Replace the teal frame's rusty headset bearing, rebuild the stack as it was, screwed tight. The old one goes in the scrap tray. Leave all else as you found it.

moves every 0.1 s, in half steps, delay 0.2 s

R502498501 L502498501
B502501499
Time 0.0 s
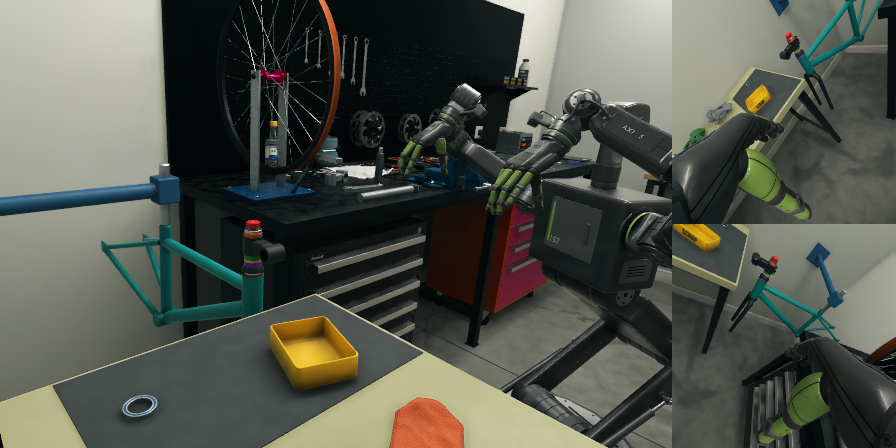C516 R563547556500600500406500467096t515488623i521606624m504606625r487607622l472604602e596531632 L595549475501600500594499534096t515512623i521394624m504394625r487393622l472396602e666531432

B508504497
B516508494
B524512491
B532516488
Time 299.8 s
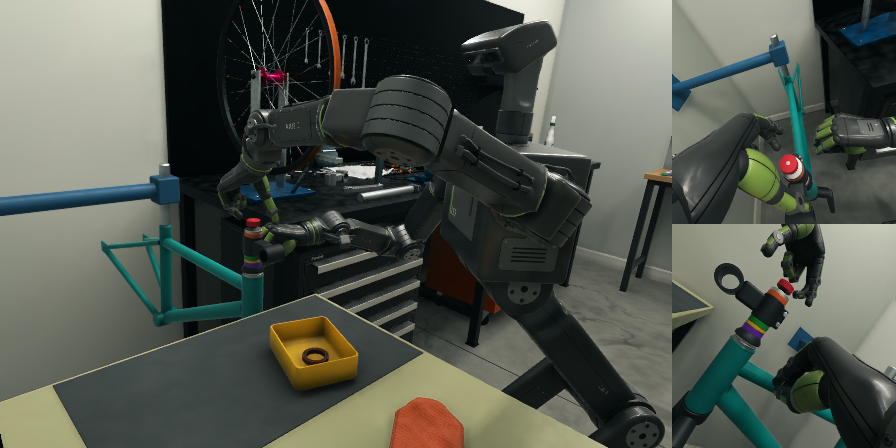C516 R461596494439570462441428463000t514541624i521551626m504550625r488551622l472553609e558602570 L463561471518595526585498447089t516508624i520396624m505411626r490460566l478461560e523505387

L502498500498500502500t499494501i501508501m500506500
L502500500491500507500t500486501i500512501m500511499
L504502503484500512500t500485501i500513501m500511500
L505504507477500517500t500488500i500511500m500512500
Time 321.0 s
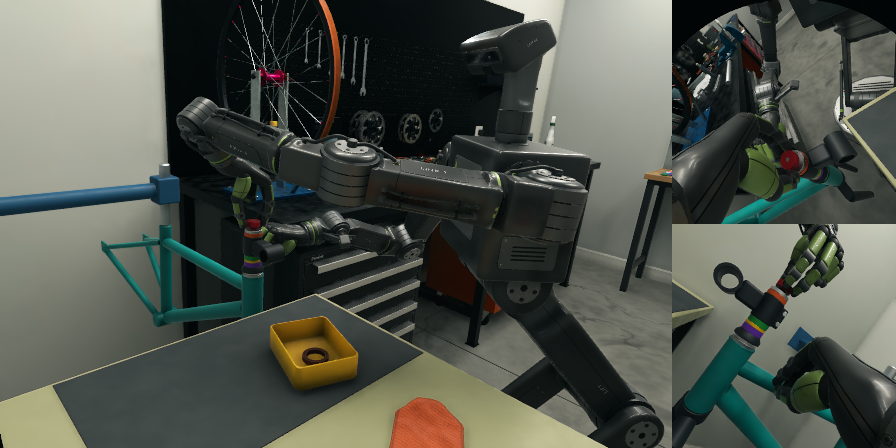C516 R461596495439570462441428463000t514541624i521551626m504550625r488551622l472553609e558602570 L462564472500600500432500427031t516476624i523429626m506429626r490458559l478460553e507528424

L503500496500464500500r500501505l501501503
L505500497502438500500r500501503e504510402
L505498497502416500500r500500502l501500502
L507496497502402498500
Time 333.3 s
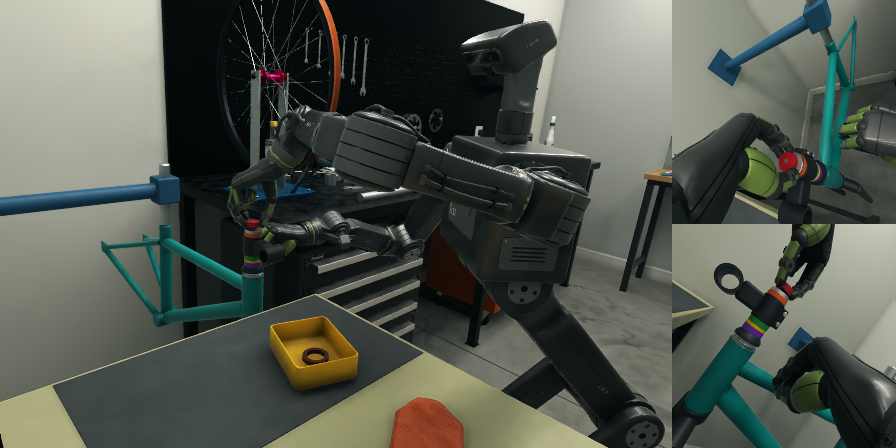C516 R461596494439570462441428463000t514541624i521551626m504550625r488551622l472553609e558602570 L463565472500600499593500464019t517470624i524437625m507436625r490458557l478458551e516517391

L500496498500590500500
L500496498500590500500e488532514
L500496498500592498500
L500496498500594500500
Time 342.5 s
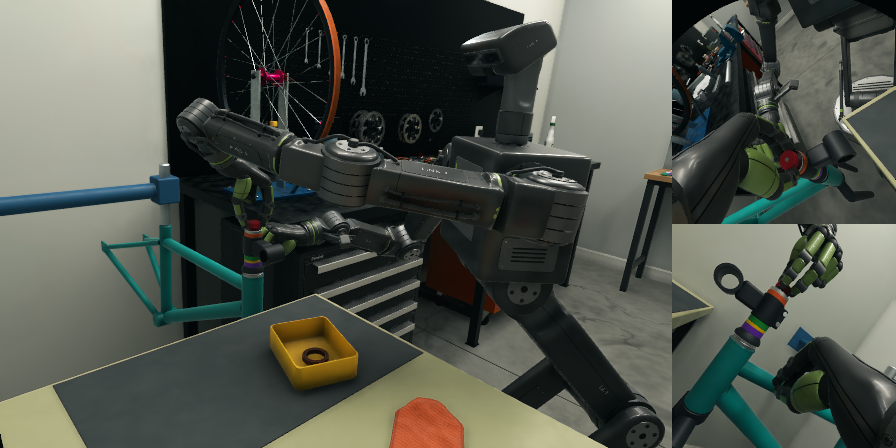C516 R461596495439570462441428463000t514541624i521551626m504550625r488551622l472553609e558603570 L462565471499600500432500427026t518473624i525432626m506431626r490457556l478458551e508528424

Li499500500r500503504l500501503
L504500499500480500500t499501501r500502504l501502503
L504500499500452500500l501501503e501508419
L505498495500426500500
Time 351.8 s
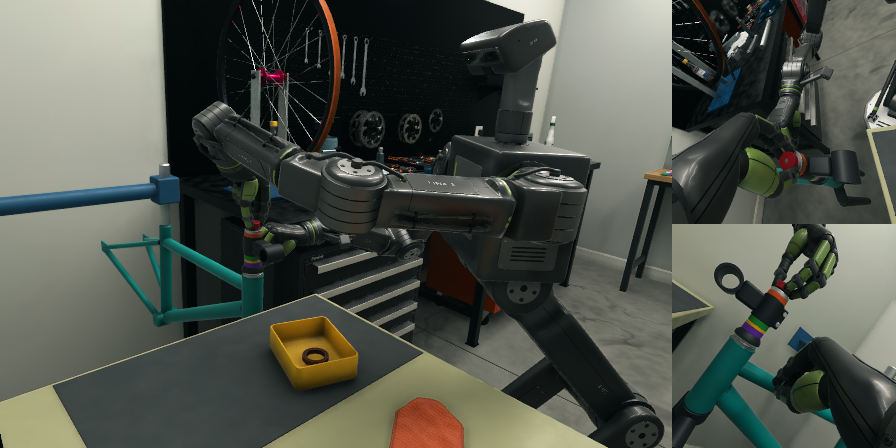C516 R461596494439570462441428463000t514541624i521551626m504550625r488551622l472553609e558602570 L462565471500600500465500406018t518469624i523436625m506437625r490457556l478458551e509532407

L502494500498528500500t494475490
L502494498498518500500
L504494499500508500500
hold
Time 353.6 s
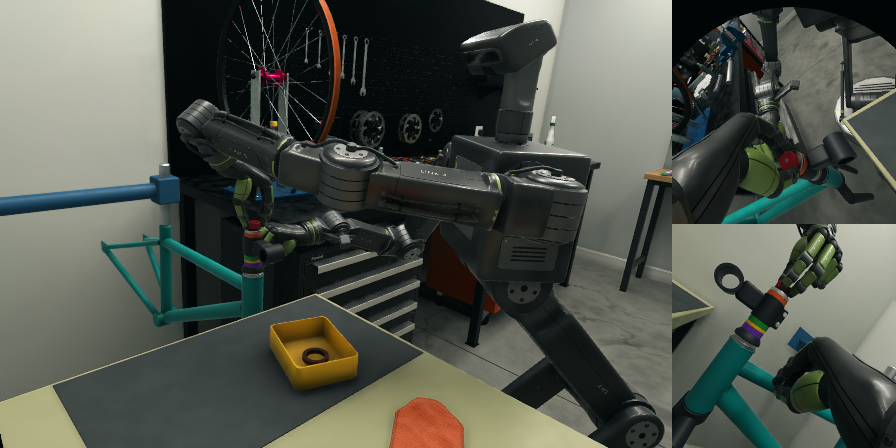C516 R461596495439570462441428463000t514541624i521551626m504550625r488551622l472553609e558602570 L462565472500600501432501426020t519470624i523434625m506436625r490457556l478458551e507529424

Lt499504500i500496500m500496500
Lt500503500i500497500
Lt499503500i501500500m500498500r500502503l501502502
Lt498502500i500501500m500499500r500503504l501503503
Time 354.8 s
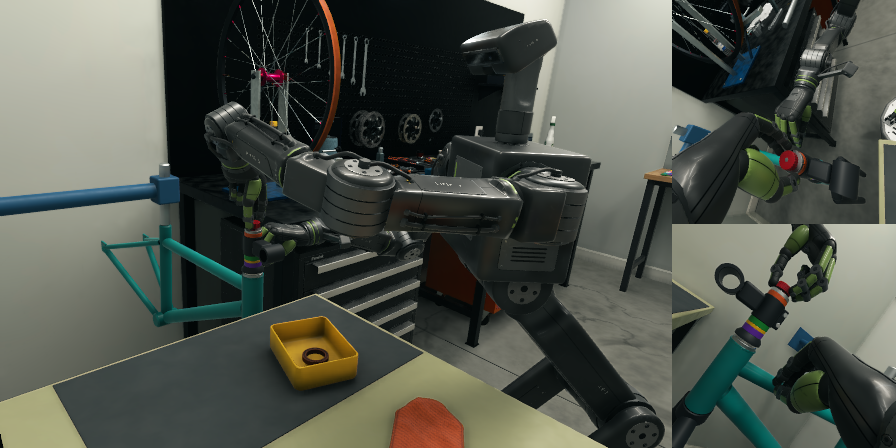C516 R461596494439570462441428463000t514541624i521551626m504550625r488551622l472553609e558602570 L462565471500600499500499400032t515477624i523430625m506430625r490460564l479461558e511531399

L504498501502422500500r500500501
L502496500502454500500
L502498500502482500500e505486497
hold
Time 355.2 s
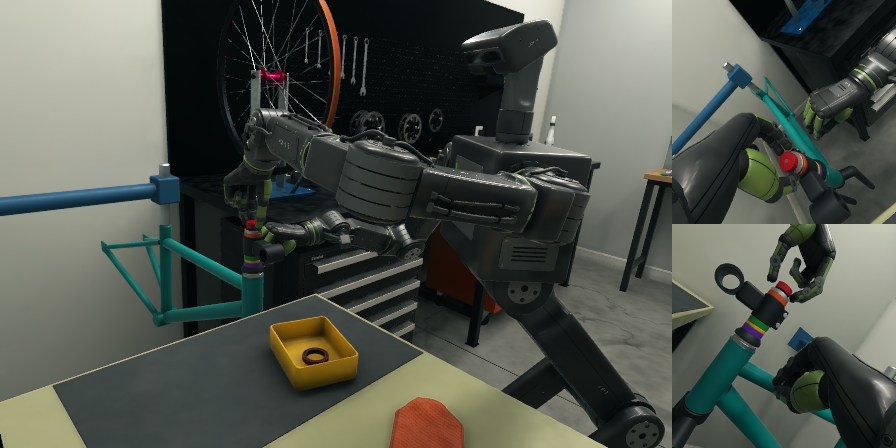C516 R461596494439570462441428463000t514541624i521551626m504550625r488551622l472553609e558602570 L463564471499600500559500419032t515477624i523429625m506430625r490460566l478461559e516522388

hold
L502496498t500496500i500504500m500505500
hold
Lt500496500i500505500m500505500
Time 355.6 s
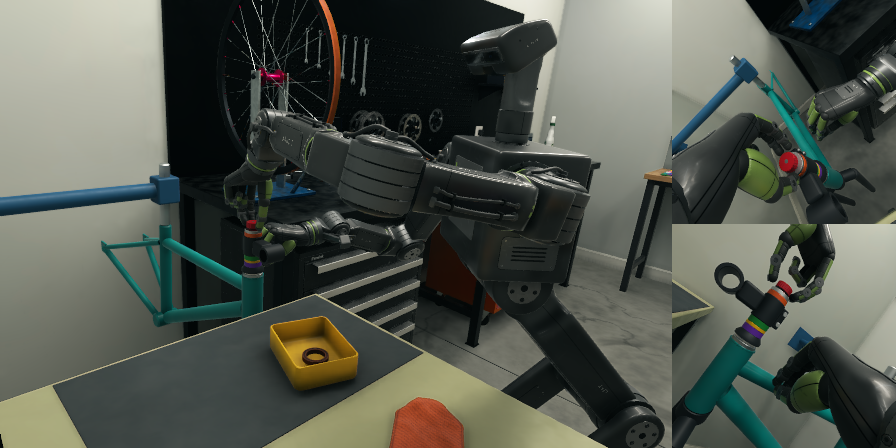C516 R461596494439570462441428463000t514541624i521551626m504550625r488551622l472553609e558602570 L463565471500600500560500420031t515476624i523430625m506431625r490460566l478461559e517521388

Lt500497500i500505500m500505500
Lt500497500i500505500m500501500
L502498498500504500500t500497500i501500500
L502498498500518500500t500495499i500502499m500504499
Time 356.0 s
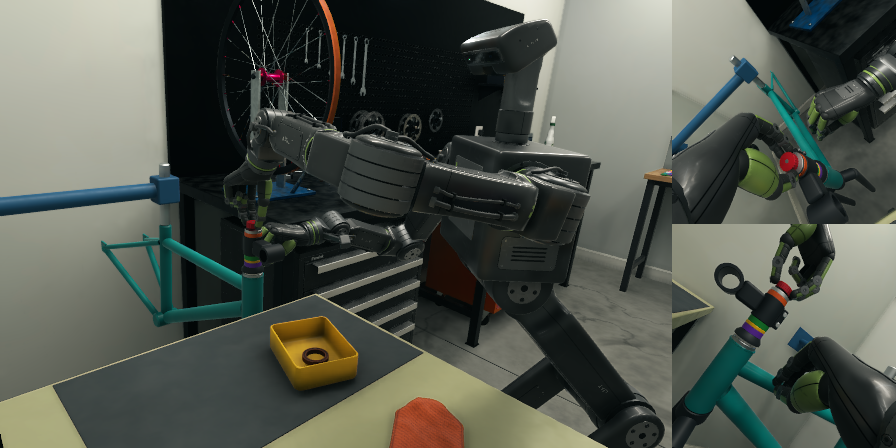C516 R461596494439570462441428463000t514541624i521551626m504550625r488551622l472553609e558602570 L462565471500600500560500420022t515472624i524435626m506435626r490460566l478461559e517521388

L502498498500534500500t501485495i499508497m499509496r500500498l501499498
L502498500500544500500t502476491i498514495m499514494r500500497
L502498500500546500500t501475490i498514495m499514494l501500497
L504498501500530500500t500475491i498514496r500500497l501500498
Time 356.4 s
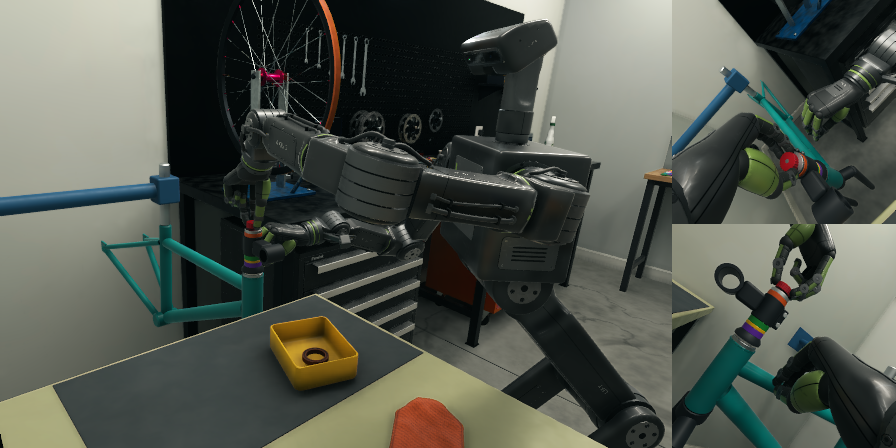C516 R461596494439570462441428463000t514541624i521551626m504550625r488551622l472553609e558602570 L462565471500600500542500409018t517470624i524436625m506437625r490460564l479460558e515525389

L504496501500512500500t498475491r500500497l500500498
Lt496475490l500500498
Li497515495r500500497l500500498
L504498501500502500500
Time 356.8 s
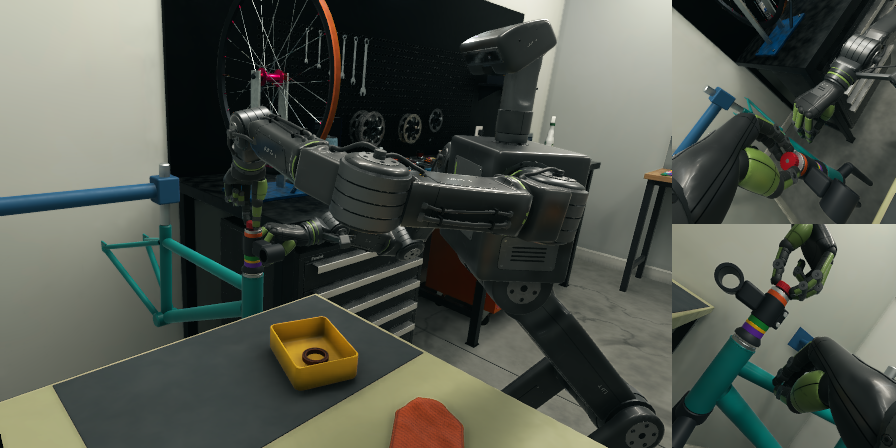C516 R461596494439570462441428463000t514541624i521551626m504550625r488551622l472553609e558602570 L462565471500600500530500405017t519469624i524436625m505438625r490460561l479460555e514527390

L504498501500512500500t495475490r500499497l500499498
L504498501500522500500
L502498500500528500500
L502498500500528500500t494476490r500499498l500499499
L504498501500518500500
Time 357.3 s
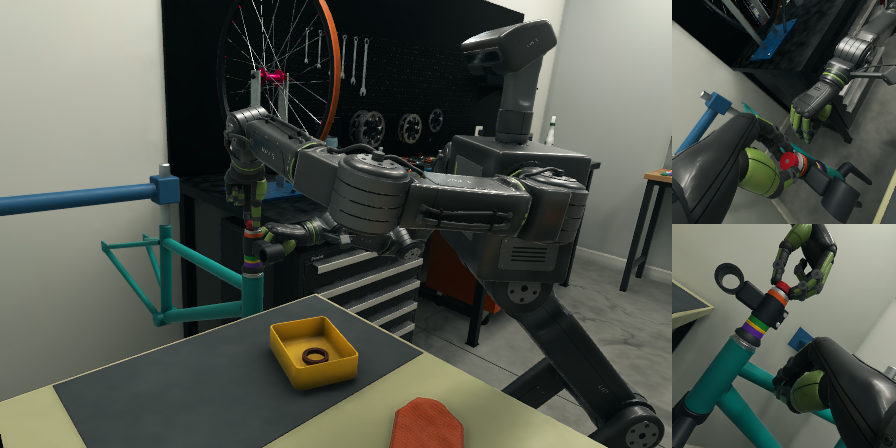C516 R461596494439570462441428463000t514541624i521551626m504550625r488551622l472553609e558602570 L462565471500600500520500402017t520469624i523436625m504438625r490459558l478460552e513529393

L502498498t492476490i499514495l500499499
Lt491476490r499499499
L502498498500502500500
hold
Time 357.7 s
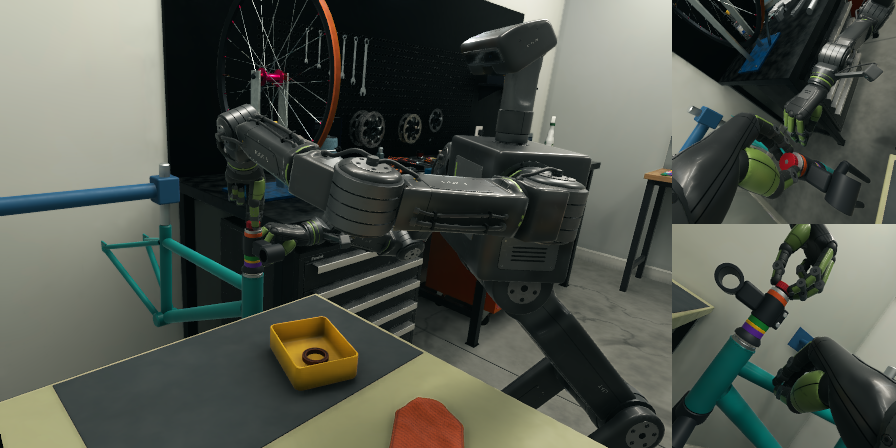C516 R461596494439570462441428463000t514541624i521551626m504550625r488551622l472553609e558602570 L462565471500600501510501400016t520469624i524438625m504438625r490458556l478458551e513530394

Lt490476490i497512496m501512495r500499500
hold
Lt489476490
L500498498
Lt488476490
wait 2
L500500498498510502500e497494510
L498500498498520502500
L498500498500528500500
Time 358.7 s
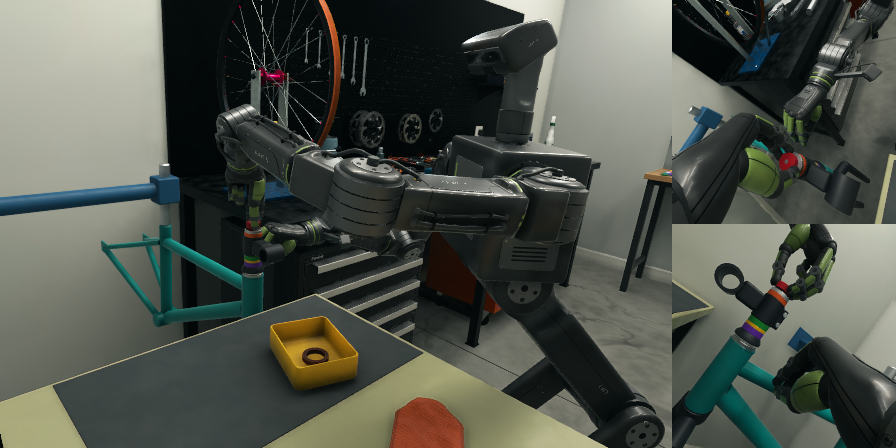C516 R461596494439570462441428463000t514541624i521551626m504550625r488551622l472553609e558602570 L463565471500600501509501400017t519469624i524437625m505437625r490457556l478458551e513530394

L500500498500528500500t491476490
L502500498500518500500
hold
Lt503481493i498516494m501510495
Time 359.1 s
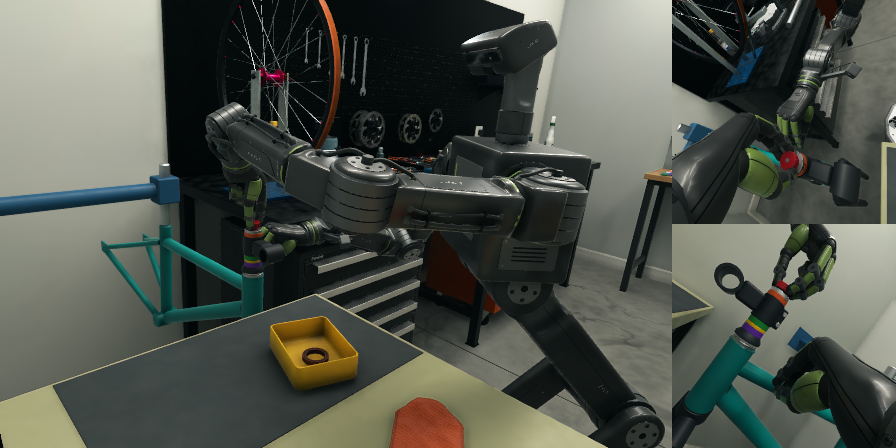C516 R461596495439570462441428463000t514541624i521551626m504550625r488551622l472553609e558602570 L462565471500600501491501400014t505466622i524436625m505439625r490457556l478458551e511530399

Lt515489498i498512496m500508496
Lt513498501i498509497m500506497
Lt510507504i499502499m500499499r500501502l500501501
Lt507522507i500491500m500488501r500503504l501503503
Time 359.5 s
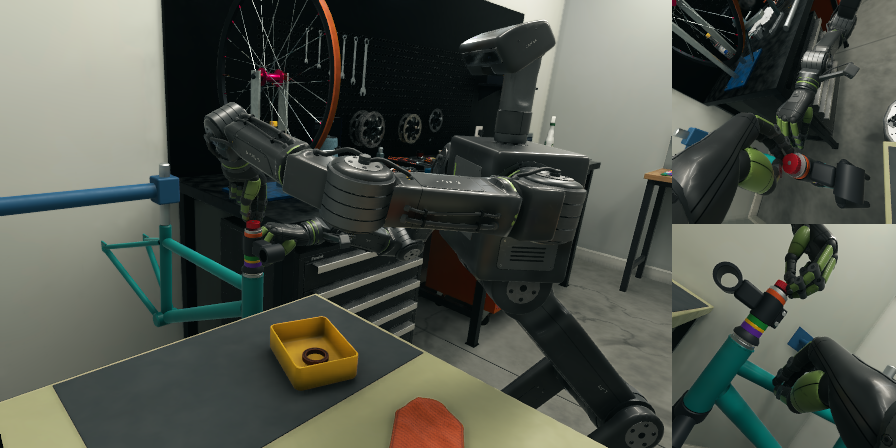C516 R461596495439570462441428463000t514541624i521551626m504550625r488551622l472553609e558602570 L462565472499600501490501401000t503450616i524439625m506442624r490457556l478458551e511530399

Lt505533508i501483501m500480502r500501506l501502507
Lt506536508i500483501m500482502r500501505
L505506493498500498500t511535506
Lt510516501i499497500r500500502
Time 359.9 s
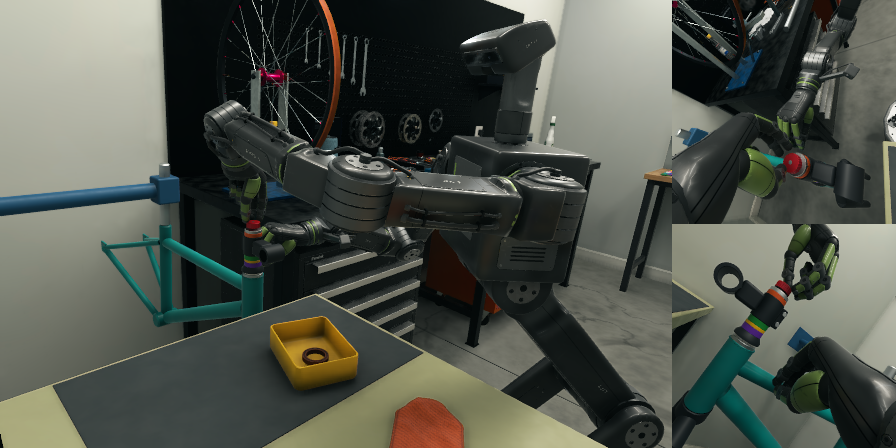C516 R461595495439570462441428463000t514541624i521551626m504550625r488551622l472553609e558602570 L462564472499600501490501401025t505467621i524427625m506427625r490459561l479461556e511530399

Lt506502500r500500502l500500502
Lt501496500r500500502
Lt499495500r500500502
Lr500501501
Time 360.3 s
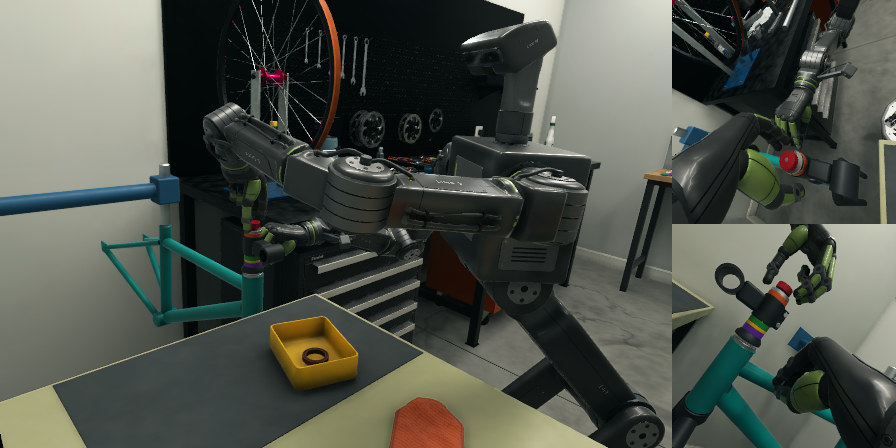C516 R461596494439570462441428463000t514541624i521551626m504550625r488551622l472553609e558602570 L462565471500600500490500401053t516489624i523421626m506421626r490459564l478461559e511530399

Lr500501501
L502496498
R506496501 L502488498
R512494504 L504478499
R519490507 L508462499500498500500
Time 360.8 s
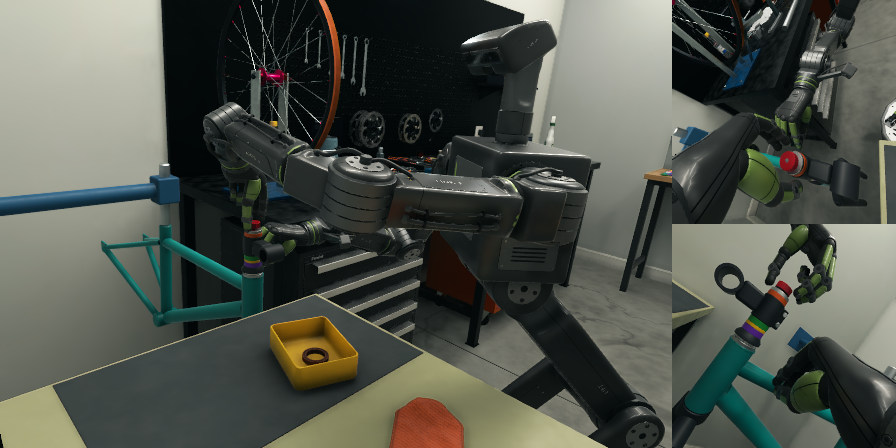C516 R461595495439570462441428463000t514541624i521551626m504550625r488551622l472553609e558602570 L462564471500600500490500401050t515486624i523421626m506421626r490460566l478461560e511530399

R527488510 L516450498500492500500
R535484513 L535452497500482500500e515470468
R538484516 L553464495500474500500e526472445
R536484513 L564470493500468500500
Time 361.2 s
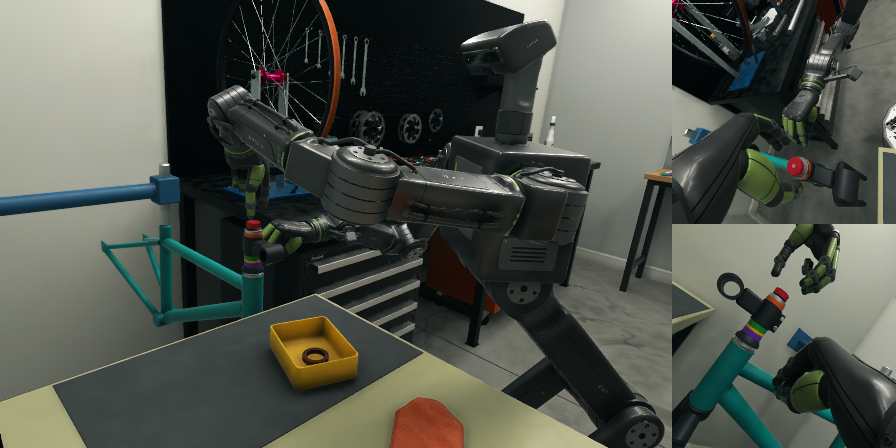C516 R466593497439570462441428463000t514541624i521551626m504550625r488551622l472553609e562602573 L465556471500600500496500400050t515486624i523421626m506421626r490460566l478461560e512525396

R531486510 L566474493500464500500
R521490509 L562476493502466500500
R513494506 L557478494502470500500
L543484496500478500500
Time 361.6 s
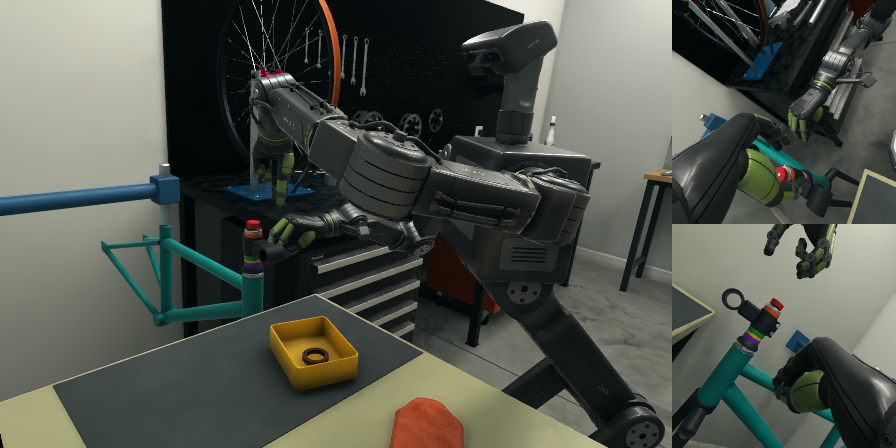C516 R473591499439570462441428463000t514541624i521551626m504550625r488551622l472553609e567601577 L479550470500600500521500402050t515486624i523421626m506421626r490460566l478461560e519519384

L529488498500486498500
L514494500500492498500
hold
hold
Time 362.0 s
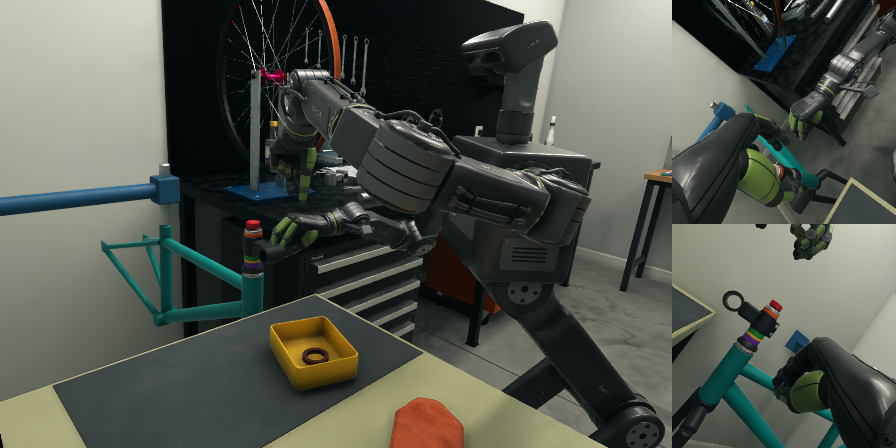C516 R473590500439570462441428463000t514541624i521551626m504550625r488551622l472553609e567600577 L485547469500600500533500405050t515486624i523421626m506421626r490460566l478461560e522516380

hold
hold
L502498498
hold
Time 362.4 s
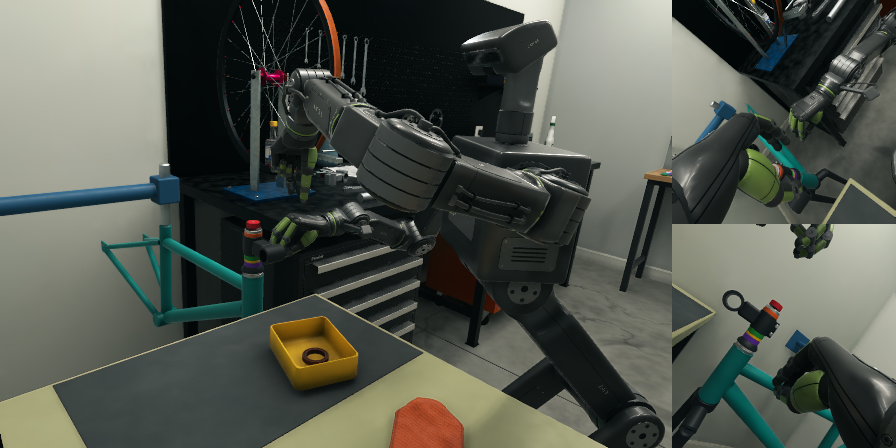C516 R473590500439570462441428463000t514541624i521551626m504550625r488551622l472553609e567600577 L485547469500600500533500406050t515486624i523421626m506421626r490460566l478461560e522516380

hold
hold
hold
hold
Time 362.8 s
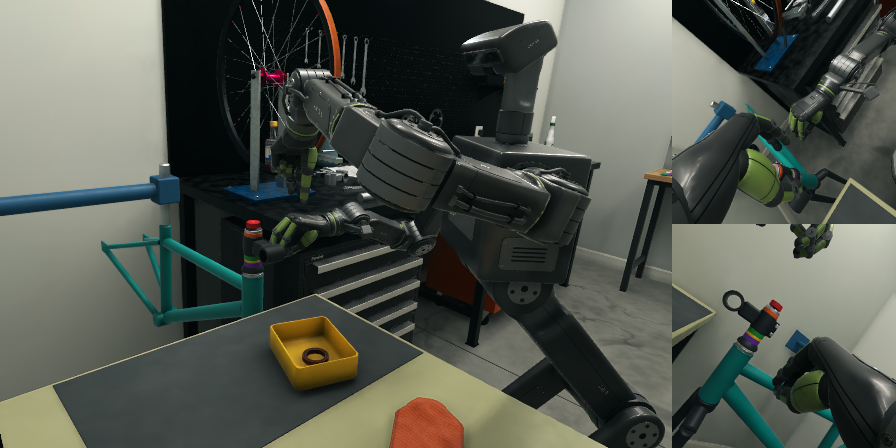C516 R473590500439570462441428463000t514541624i521551626m504550625r488551622l472553609e567600577 L485547469500600500533500406050t515486624i523421626m506421626r490460566l478461560e522516380

done
